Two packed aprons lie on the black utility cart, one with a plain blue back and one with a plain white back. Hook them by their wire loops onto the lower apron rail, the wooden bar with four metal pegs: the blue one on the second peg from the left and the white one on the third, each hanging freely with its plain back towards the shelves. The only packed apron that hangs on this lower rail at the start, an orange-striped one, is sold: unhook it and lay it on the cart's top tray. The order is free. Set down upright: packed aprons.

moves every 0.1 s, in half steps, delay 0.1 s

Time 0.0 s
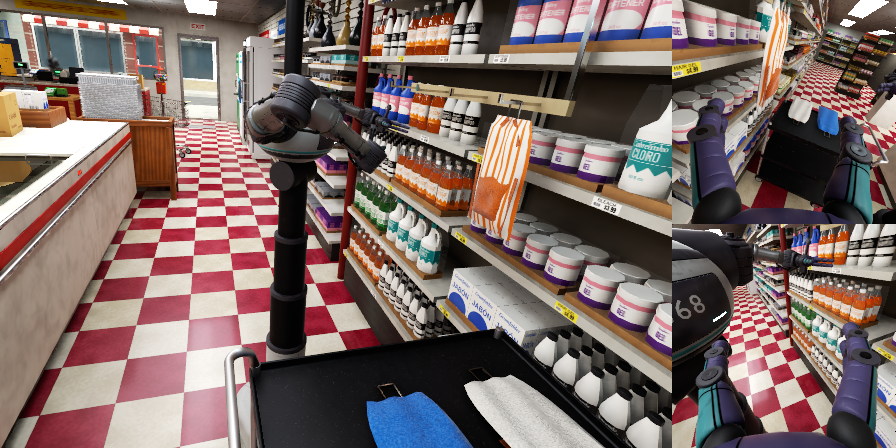C522 R526547516503507600600502496083t500450596i508549597m492549597e482515453 L562543615555507417419483444083t500550596i508451597m492451597e485525643

hold
R500502500 L500502500
R500510500e500510500 L500510500e500510500
R500520500e500520500 L500520500e500522500
R500528500e498530501 L500528500e500530500
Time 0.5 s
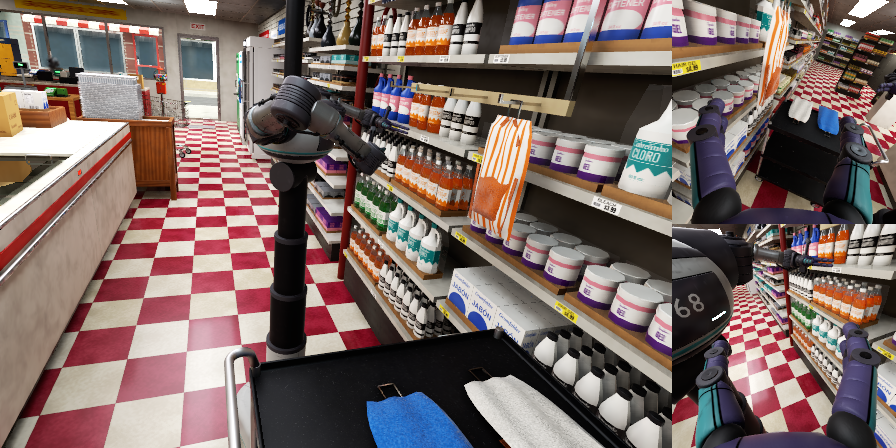C522 R526550516503507600600502496083t500450596i508549597m492549597e482517453 L562546615555507417419483444083t500550596i508451597m492451597e485528643

R500536500e497538500 L500536500e500538500
R500546500e500546500 L500546500e500544500
R500554500e502550499 L500554500e501548502
R500554500e502550499 L500554500e501550502
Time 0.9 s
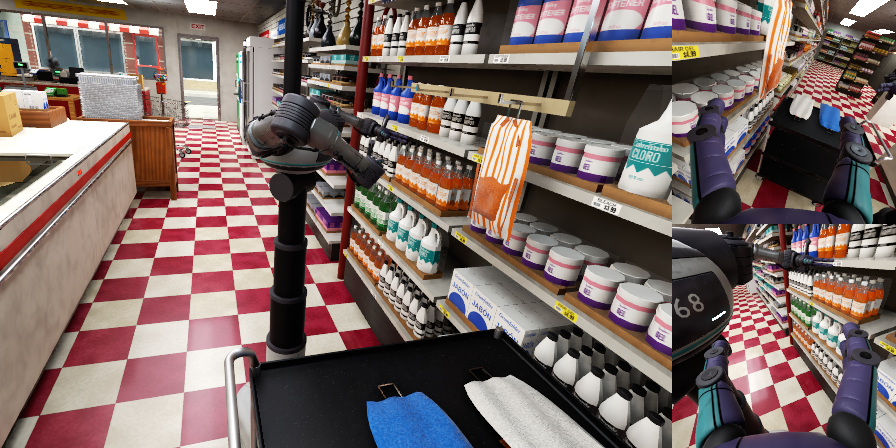C522 R526560516503507600600502496083t500450596i508549597m492549597e482527453 L562556615555507417419483444083t500550596i508451597m492451597e485537643

R498546501e500544500 L500546500e500546500
R498544501e500544500 L498544501e500544500
R499544498e500544500 L497544500e500544500
R499544498e500544500 L500542500e500544500
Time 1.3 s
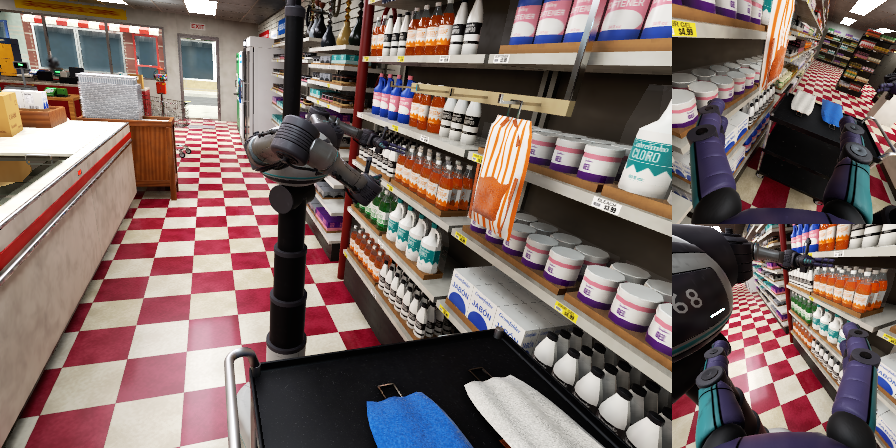C522 R526571516503507600600502496083t500450596i508549597m492549597e482537453 L562567615555507417419483444083t500550596i508451597m492451597e485547643

R500542500e500544500 L500542500e500544500
R500542500e500544500 L500544500e500544500
R500544500e500544500 L500544500e500544500
R500544500e500544500 L500542500e500544500
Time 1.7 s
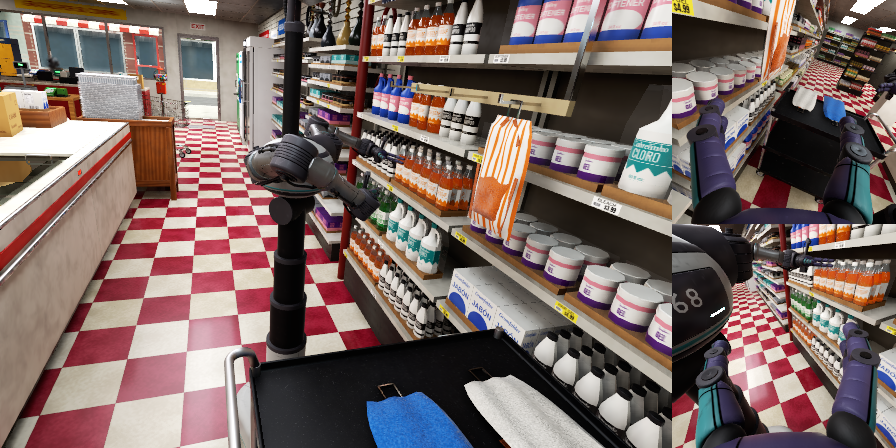C522 R526581516503507600600502496083t500450596i508549597m492549597e482547453 L562577615555507417419483444083t500550596i508451597m492451597e485557643

R500542500e500544500 L500542500e500544500
R500540500e500542500 L500542500e500542500
R500540500e500540500 L500540500e500540500
R500540500e500540500 L499538498e500540500
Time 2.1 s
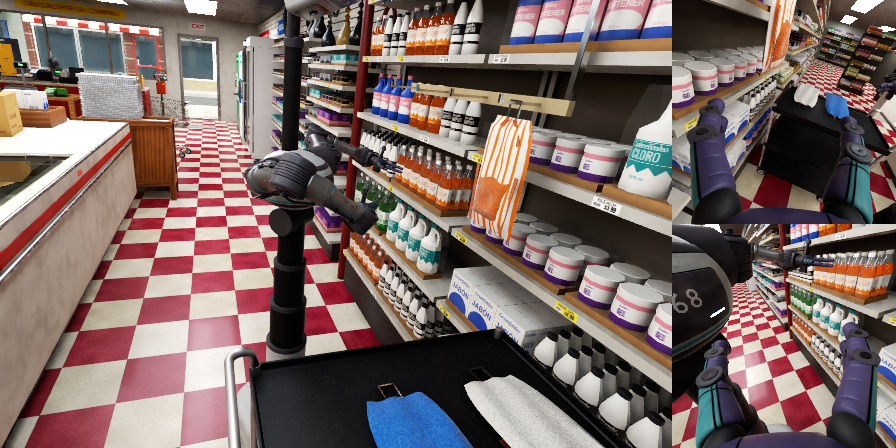C522 R526589516503507600600502496083t500450596i508549597m492549597e482556453 L562585615555507417419483444083t500550596i508451597m492451597e485566643

R500540500e500540500 L499540498e500540500
R500538500e500540500 L498540501e500540500
R500538500e500540500 L498540501e500540500
R500540500e500540500 L500538500e500540500
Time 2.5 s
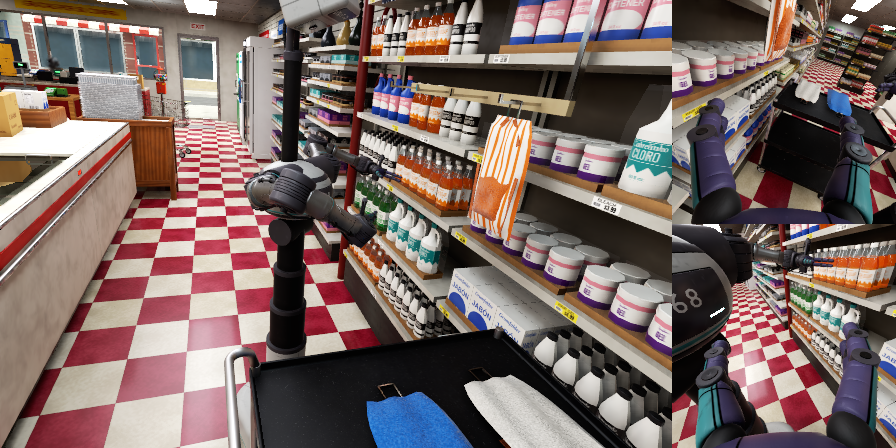C522 R526599516503507600600502496083t500450596i508549597m492549597e483565453 L562595615555507417419483444083t500550596i508451597m492451597e485575643

R500538500e498538501 L500536500e500540500
R498530501e496536501 L500530500e499538498
R498520501e496526501 L500522500e499528498
R499510498 L500512500e500514500
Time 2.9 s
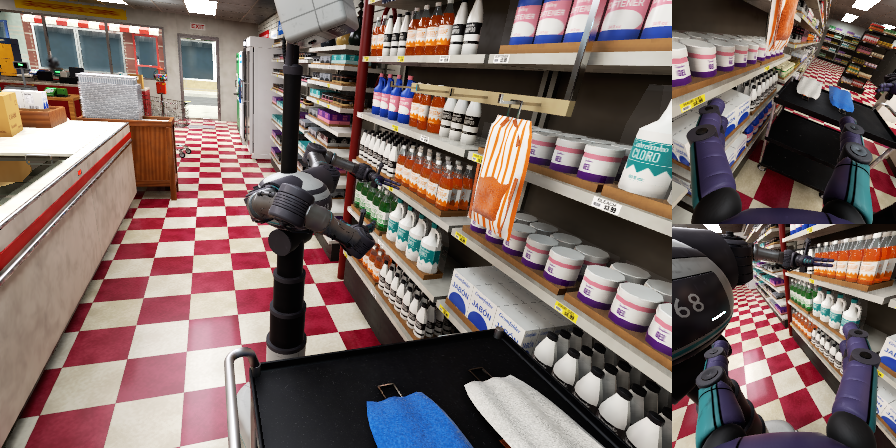C522 R526604516503507600600502496083t500450596i508549597m492549597e482572453 L562600615555507417419483444083t500550596i508451597m492451597e485583643

hold
hold
R500502500
hold
hold
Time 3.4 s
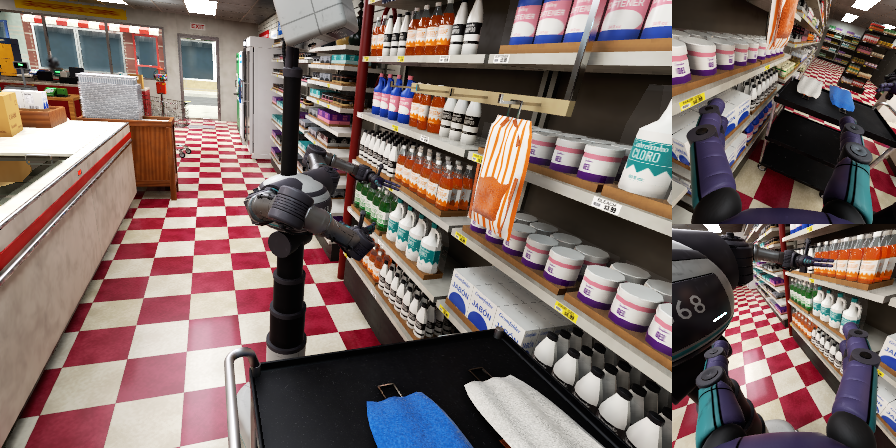C522 R526605516503507600600502496083t500450596i508549597m492549597e482573453 L562601615555507417419483444083t500550596i508451597m492451597e485583643

hold
R505502496501506502500
R513504488504516502500e486516488
R521506477506526505500e476528481
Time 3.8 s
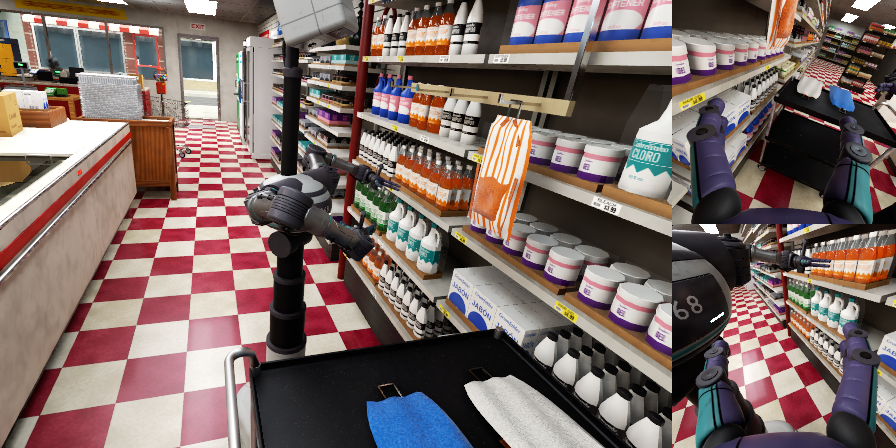C522 R528605514511505599599504488083t500450596i508549597m492549597e481574452 L562601615555507417419483444083t500550596i508451597m492451597e485583643

R528508464509536509500e468536476
R535514450511546512500e456542473
R536524431512556516500e443550473
R532534412512566523500e431552476
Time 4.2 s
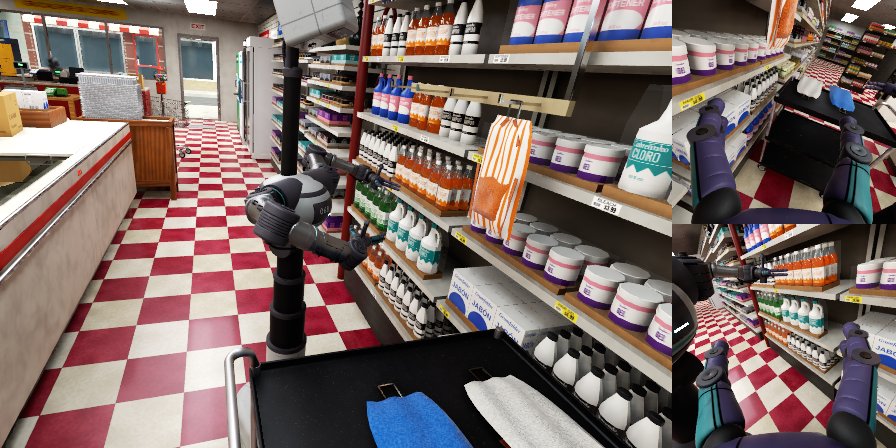C522 R536609501547501588587516454083t500450596i508549597m492549597e471583446 L562601615555507417419483444083t500550596i508451597m492451597e485583643

R524544391511574529500e417550481
R510558371512580536500e407546489
R487570353511584542500e398540500 Le500498500
R457580343509586546500e392528512
